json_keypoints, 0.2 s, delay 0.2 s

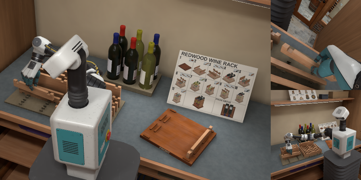R 420 -464 97, 2 6 -100, 19 98 6, 2, tips 15 34 124, 16 58 126, 7 44 67, -9 40 59, -20 39 55. Base. Camera -314 879 1262, 12 -79 -61, -97 -23 10
{"arm": {"points": [417.2, -471.3, 216.9, 417.5, -475.1, 96.4, 421.7, -453.3, 97.8], "thumb": [15.1, 33.6, 124.3], "index": [15.8, 57.8, 125.6], "middle": [6.7, 43.9, 66.6], "ring": [-9.3, 40.2, 59.1], "little": [-20.3, 39.3, 54.6]}, "base": [0.0, 0.0, 0.000]}

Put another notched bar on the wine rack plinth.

{"arm": {"points": [445.3, -522.2, 287.3, 450.2, -518.4, 167.0, 458.9, -500.5, 169.6], "thumb": [15.9, 43.5, 120.8], "index": [17.7, 48.4, 122.2], "middle": [6.6, 43.8, 66.9], "ring": [-9.5, 40.3, 59.0], "little": [-19.7, 39.3, 55.0]}}
